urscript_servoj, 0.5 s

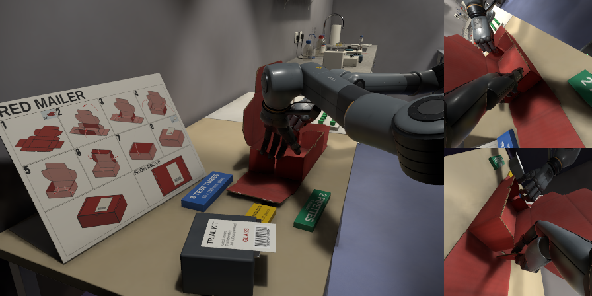R joints 14 53 -31 115 53 -41 -37, 579 -177 48, 49 -3 -87, 31 94 15, 0, tips 9 40 121, 24 47 123, 6 45 64, -14 43 57. L joints 44 48 -49 106 69 -69 -35, 567 104 64, 19 23 -95, -8 97 22, 0, tips 66 -95 80, 27 -80 105, 6 -88 112, -16 -79 106. Torso joints 688. Base. Camera 354 867 404, 39 -85 -36, -91 -41 -1
servoj([0.2417, 0.9290, -0.5404, 2.0068, 0.9287, -0.7106, -0.6510]) # right
rq_move(255) # right
set_thumb([0.009, 0.040, 0.121]) # right
set_index([0.024, 0.047, 0.123]) # right
set_middle([0.006, 0.045, 0.064]) # right
set_ring([-0.014, 0.043, 0.057]) # right
servoj([0.7715, 0.8433, -0.8607, 1.8420, 1.1963, -1.2063, -0.6088]) # left
rq_move(255) # left
set_thumb([0.066, -0.095, 0.080]) # left
set_index([0.027, -0.080, 0.105]) # left
set_middle([0.006, -0.088, 0.112]) # left
set_ring([-0.016, -0.079, 0.106]) # left
set_torso([0.688])
set_base([0.000, 0.000, 0.0000])

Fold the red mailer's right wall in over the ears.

servoj([0.2543, 0.9236, -0.5548, 1.9870, 0.9396, -0.7180, -0.6621]) # right
set_thumb([0.016, 0.057, 0.115]) # right
set_index([0.023, 0.033, 0.115]) # right
set_middle([0.006, 0.045, 0.063]) # right
set_ring([-0.013, 0.043, 0.057]) # right
servoj([0.7815, 0.8291, -0.8819, 1.8121, 1.1817, -1.2196, -0.6058]) # left
set_index([0.027, -0.082, 0.106]) # left
set_middle([0.006, -0.080, 0.110]) # left
set_torso([0.687])
set_base([0.000, 0.000, -0.0001])
